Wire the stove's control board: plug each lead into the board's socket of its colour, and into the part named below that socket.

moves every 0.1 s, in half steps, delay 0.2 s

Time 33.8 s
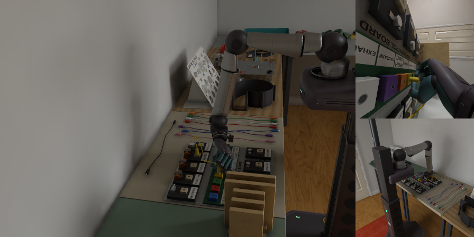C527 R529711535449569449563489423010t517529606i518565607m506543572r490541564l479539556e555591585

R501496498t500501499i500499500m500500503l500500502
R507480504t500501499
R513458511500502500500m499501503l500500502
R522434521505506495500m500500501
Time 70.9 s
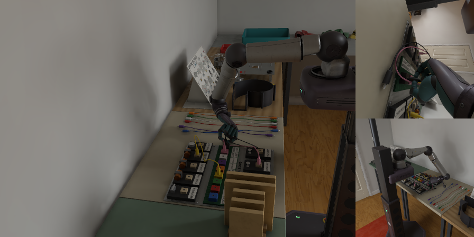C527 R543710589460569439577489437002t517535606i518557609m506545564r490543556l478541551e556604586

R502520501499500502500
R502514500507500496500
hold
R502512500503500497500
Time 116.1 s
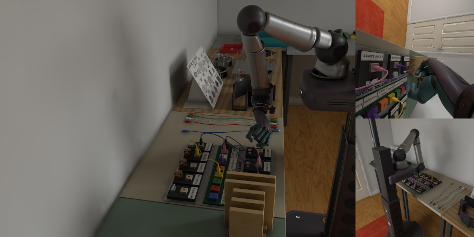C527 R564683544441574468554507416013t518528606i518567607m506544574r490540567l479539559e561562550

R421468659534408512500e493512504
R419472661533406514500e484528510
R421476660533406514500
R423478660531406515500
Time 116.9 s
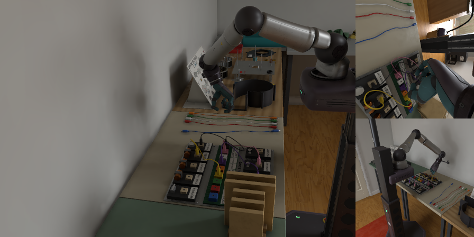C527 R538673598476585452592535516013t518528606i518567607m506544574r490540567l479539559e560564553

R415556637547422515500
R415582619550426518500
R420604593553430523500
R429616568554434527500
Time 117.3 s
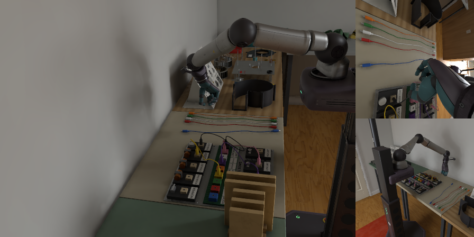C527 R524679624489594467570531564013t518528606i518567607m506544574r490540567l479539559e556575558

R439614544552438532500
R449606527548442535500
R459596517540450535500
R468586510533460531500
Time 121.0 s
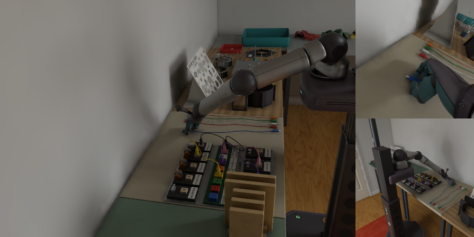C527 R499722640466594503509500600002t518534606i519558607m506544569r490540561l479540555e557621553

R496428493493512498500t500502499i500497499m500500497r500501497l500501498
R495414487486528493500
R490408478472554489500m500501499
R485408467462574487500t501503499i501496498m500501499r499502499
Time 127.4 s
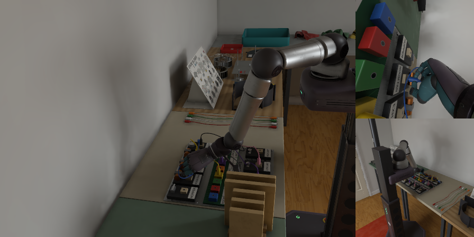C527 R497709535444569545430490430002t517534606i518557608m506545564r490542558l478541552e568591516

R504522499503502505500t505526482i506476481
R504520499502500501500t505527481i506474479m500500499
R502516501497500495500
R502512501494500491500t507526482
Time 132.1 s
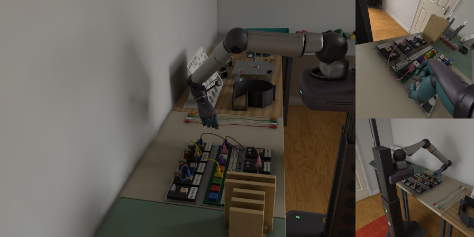C527 R534697602526597503519498402013t518528607i517567608m506544575r490540566l479539560e554589578

hold
hold
hold
R502478500
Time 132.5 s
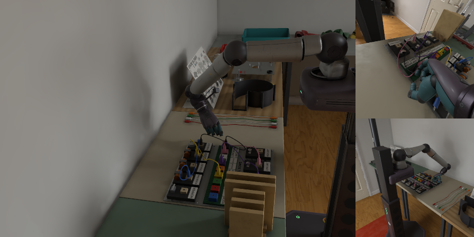C527 R538706604533594510528500404013t518528607i517567608m506544575r490540566l479539560e554599577

R502460500
R502444500
R502446501
R502462501
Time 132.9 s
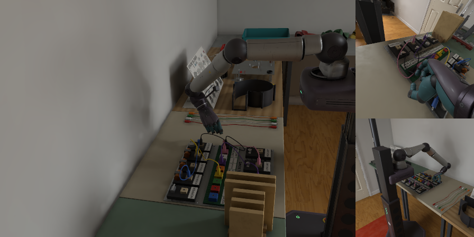C527 R538702604533594510528501404013t518528607i517567608m506544575r490540566l479539560e554597576

hold
hold
hold
hold
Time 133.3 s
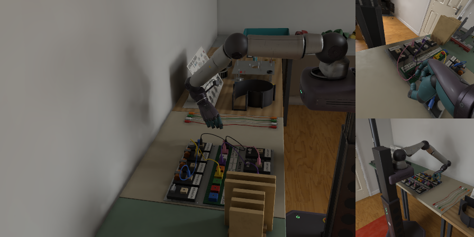C527 R538696604533594510527501404013t518528607i517567608m506544575r490540566l479539560e554591575

hold
hold
R504500499
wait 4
Rt500497504i499503506
Rt500487513i497515515
Rt501473517i497529516m501500500
Rt498467513i499533509
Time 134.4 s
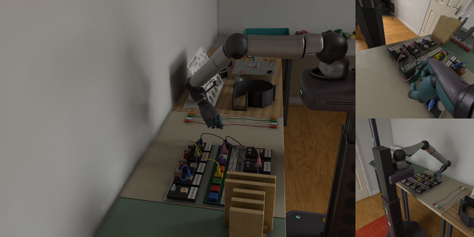C527 R538696604533594510527501404014t518527607i517568609m506544575r490540566l479539560e554591574

Rt499472504
Rt497485499i501510499
hold
Rt499498499
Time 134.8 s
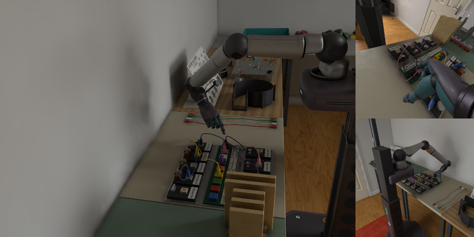C527 R538696604533594510527501404065t517494625i514603624m507544575r490540566l479539560e554591574

R502496501t499506501i500495501
R500478502499510502500t500513501i500488501
R500454502499524504500t500516501i500488501
R499430504499550511500t500513500
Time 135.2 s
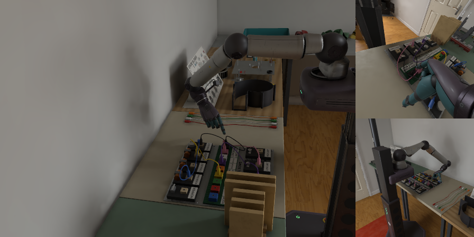C527 R538696604533594510527501404069t515489623i515602625m507544575r490540566l479539560e554591574

R493416506500572515500t500512500i500492499
R475408506501590518500t500513500i500491500
R452410504503600518500t500513500i500490500
R422440501505606519500t500511500i500489500
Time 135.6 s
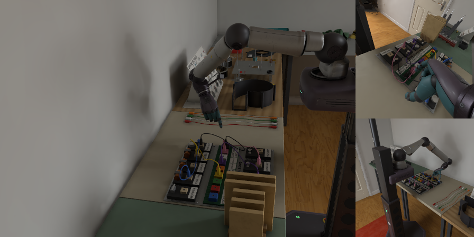C527 R538686604529596502503501400045t515507624i515589626m507544575r490540566l479539560e555580576

R401478501509608518500t500509500i500489500
R406530497513608517500t500508500i500488500
R427568496514608515500t500503499i500494499m500500499
R458590496518604512500t502519495i503478494m500500497r500501498l500501498
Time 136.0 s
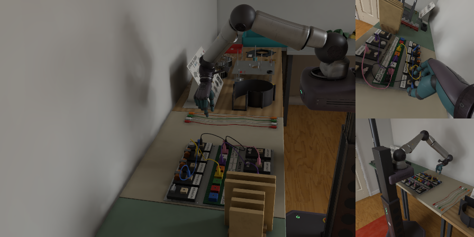C527 R525675604515598490444501417024t515521624i515575626m507544575r490540566l479539560e560565577

R483594496519600510500t501504499i501493499m499500500r500501500l500501500
R497586497518586506500t502520494i503479493m500500498r500501498l500500499
R505572497515570502500t499493502i498508502m500500502r500500501l500500501
R506548499511544501500i498509502m500500501
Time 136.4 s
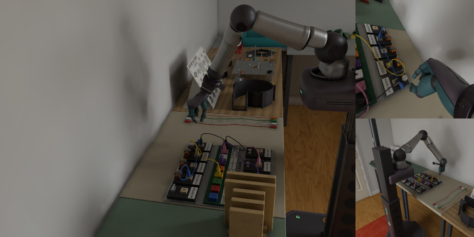C527 R514688604502600494406500467001t516534622i517558623m507544573r490540565l478540558e559566572

hold
hold
Rt500498501i500502501
hold
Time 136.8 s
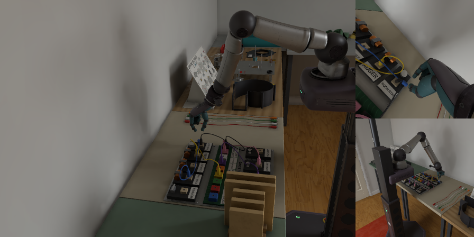C527 R514697604500600500400500499010t515529624i515565625m506544574r490540566l478539559e557570567

hold
R502512500500498500500
R500526500
R500538500498496500500
R500540500498496500500
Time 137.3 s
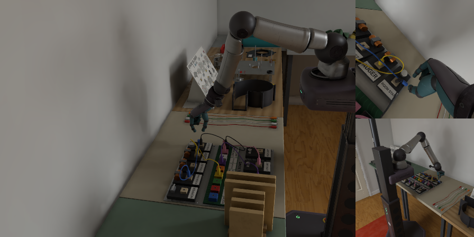C527 R514698604500600501400500499013t515527625i515566626m506544574r490540566l478540559e557570566

R500540502
R502538501
R502534501
R502530500
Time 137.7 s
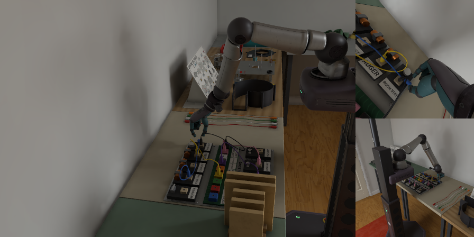C527 R514705604500600500400500497013t515527625i515566626m506544574r490540566l478540559e555576568

R502524500
R502518500e497520495
R502510501
hold
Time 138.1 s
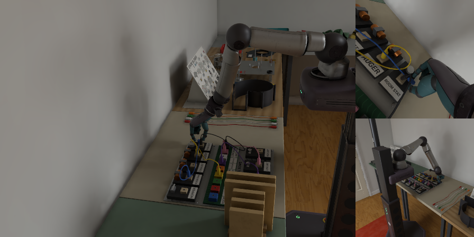C527 R514711604500600500400500497013t515527625i515566626m506544574r490540566l478540559e554582569

R500500502
hold
hold
hold
Rt500506500i500494500
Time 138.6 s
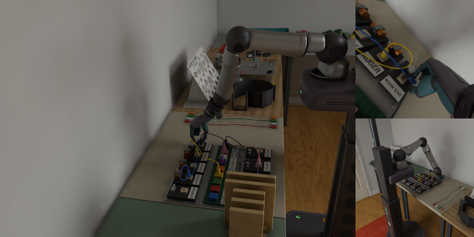C527 R514712604500600500400500497013t515527625i515566626m506544574r490540566l478540559e554583568

hold
Rt500506500i500494500
Rt500505500i501494500
Rt500505500i501494500
Rt500501499i501498499
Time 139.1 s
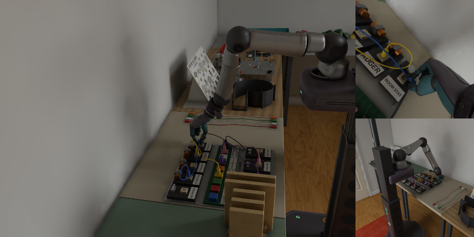C527 R514712604500600500400500497005t515533625i515561626m506544574r490540566l478540559e554583568

Rt500508497i501491497m500500499r500500499l501500499
Rt501516494i502484493m500500497r500500497l501500497
Rt502520493i503480492
Rm500500497r500500497
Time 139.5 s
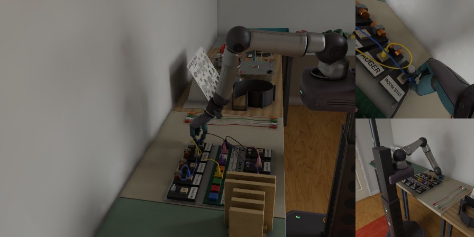C527 R514712604500600500400500497002t515534624i516559626m506544574r490540566l479540559e554583568

Rt502520493m500500497r500500497l501500498
Rm500500497l501501498
Rm500500497r500500497l500500498
Rt502519493m500500497r500500497l500500498
R502498500
R502496500m500500497r500501497l500501498
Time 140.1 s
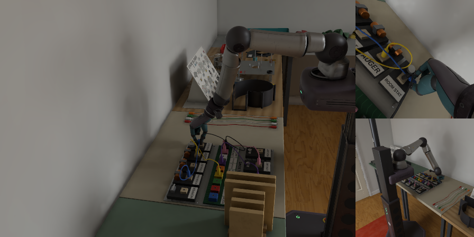C527 R514712604500600500400500497001t515535624i516558625m506544569r490540561l479540555e554583568

R502492500
R502488500
R502486500m500500497r500501499l500501499
R502482500
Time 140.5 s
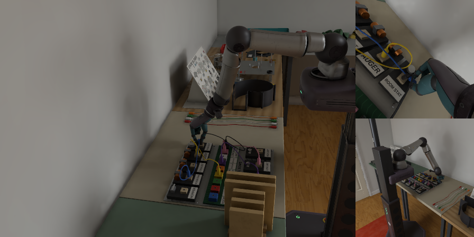C527 R514712604500600500400500497001t515535624i516558625m506544566r490541558l478541552e554583568

R502480501
R502478501m500501499r499501499
R502476501
R502482501
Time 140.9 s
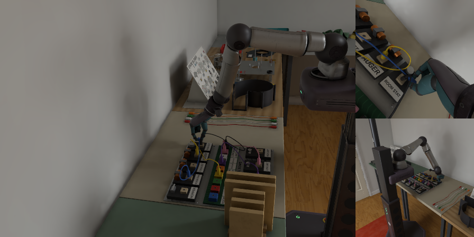C527 R514709603500600500400500497001t515535624i516558625m507544563r490542557l478542552e555581568

hold
hold
hold
hold
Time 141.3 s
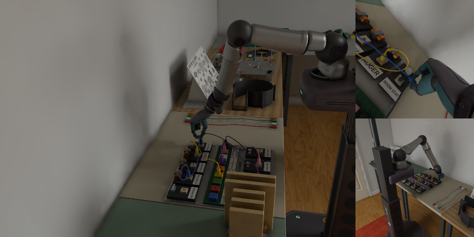C527 R514706604500600500400500497002t515535624i516558625m507545562r490542556l478542551e555578568

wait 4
R491482490
R482464478500500498500
R468444465498502499500
R464434458495506495500e518438483
R454420450491508496500e523430486
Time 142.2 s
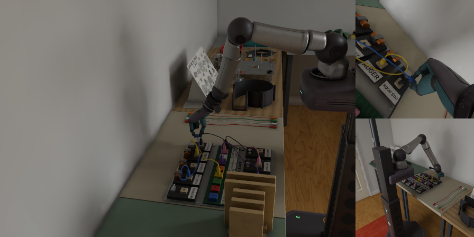C527 R512703601501600499400501497002t515535624i516558625m507545562r490542556l478542551e556575567

R446410444488508495500e529424493
R440402437488508495500
R437402431488508495500
R432408427488508495500
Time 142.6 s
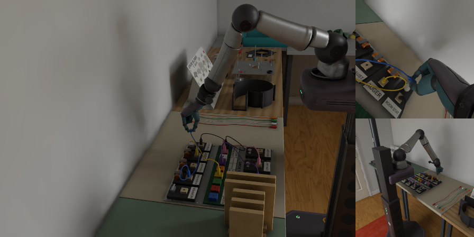C527 R503689592503600494400503501002t515535624i516558625m507545562r490542556l478542551e559564564

R426420420486508495500
R418448412485504498500
R414478406485502498500
R416516406485498500500t503519493r500501499l500500499
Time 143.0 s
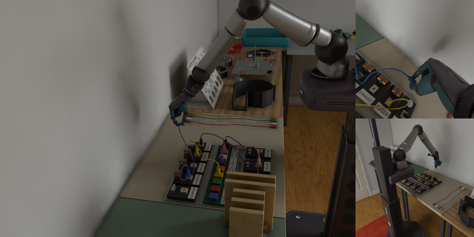C527 R491674578506599486400506505002t515535624i516558625m507545562r490542556l478542551e565553563

R421546411486494502500
R436578426486488503500
R449604445486484503500
R466620463487482505500
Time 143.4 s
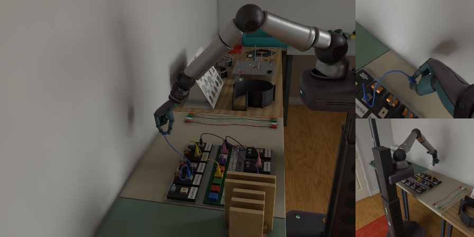C527 R476677562507597478400507503002t515535624i516558625m507545562r490543556l478542551e561562554

R478624479487480507500
R489616488487478507500
R495604497487478507500
R498588500489480507500
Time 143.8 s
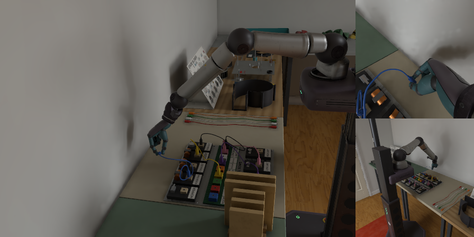C527 R469697555507596472401505490002t515535624i516558625m507545562r490543555l478542550e554583557

R500574502491484506500
R502554501
R502538501
R502522501
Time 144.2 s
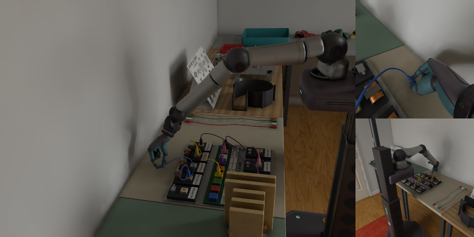C527 R468713554508594468402501478002t515535624i516558625m507545562r490543555l478542550e553602564

R502516501
hold
hold
hold
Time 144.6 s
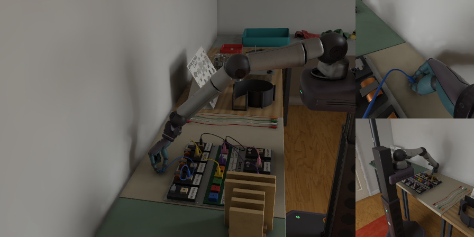C527 R468717554508594467403500478002t516535624i516558625m507545562r490543555l478542550e554609566

Rt502515495i503485494
Rt501506498i501494498
Rt500499500i500501500
Rt500497500i499503500
Rt500495500i499505500
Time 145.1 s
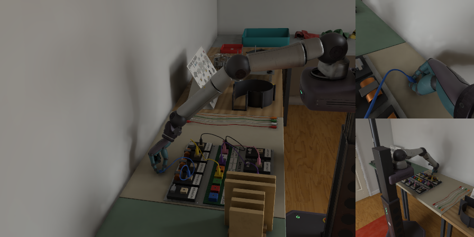C527 R468717554507594467402500478002t516535624i516558625m507545562r490543555l478542550e554610566

Rt499484500i499516500m500500502r500499502l500499501
Rt498480499i499521499m500497505r500498506l501498505
Rt498480499i499521499m500498508r500498504l501499504
R502498501t499486499i500514499m500500506r500499507l501499506
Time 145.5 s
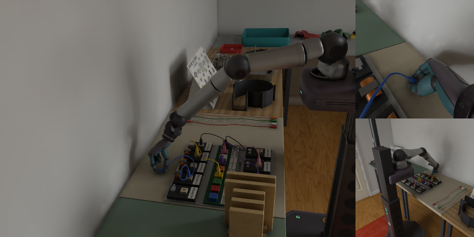C527 R468718554508594467402500478010t516529624i515563625m507545563r490543556l478542551e554610566

Rt499495500i500501500m500500506
Rt500504501i500498501m500500505r500499505l501499504
Rt501515500i501488500m500500502r500500501l501500501
Rt502522498i502483499m500500497r500500497l500500498
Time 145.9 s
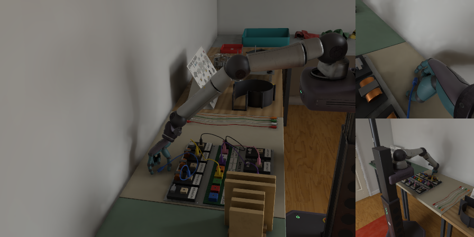C527 R468718554508594467402500478039t515509623i515584624m507544571r490541563l478540557e554610566

Rt502522496i502481497m500500497r500500497l501500497
Rt499495501i499503501m500500502r500500502l500500502
Rt499488502r500500502l500500502
Rm500500502r500500502l500500503
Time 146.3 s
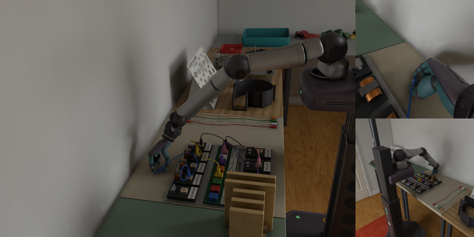C527 R468718554508594467402500478011t516529622i516567624m507543571r490540562l479539556e554610566

R504496501i500505500m500500501r500500501
hold
R502496501r500500501
hold
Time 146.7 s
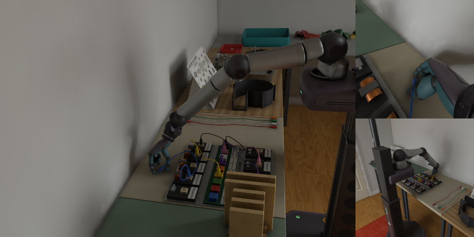C527 R468717554508594467402500478027t515518624i515576626m507543574r490540565l479539559e554610566

R502496501i500499500
R504496501
R504486501
R503474503
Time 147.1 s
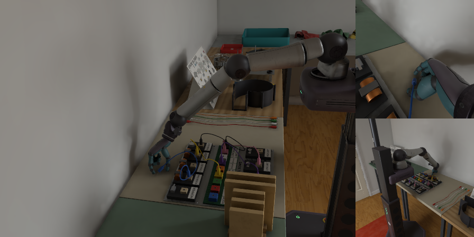C527 R468717554508594467402500478028t515517624i515577625m507543574r490540566l479539560e554609566

R497454521
R492442541
R494450541
R498472525
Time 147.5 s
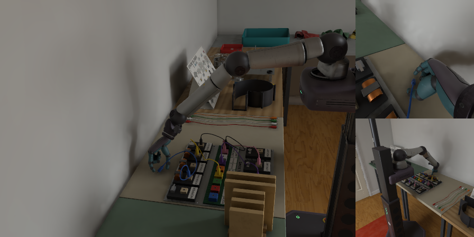C527 R468714555508594467402500478028t515517624i515576625m507543574r490540566l479539560e553606566

hold
hold
hold
hold
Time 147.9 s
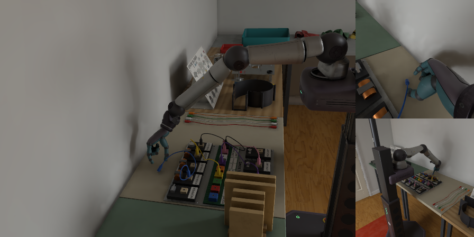C527 R467708560508594467402500478028t515517624i515576625m507543574r490540566l479539560e553602568

Rt500498501i500503501
Rt500490501i499512501
Rt500481501i500522500
Rt500477499i500523498
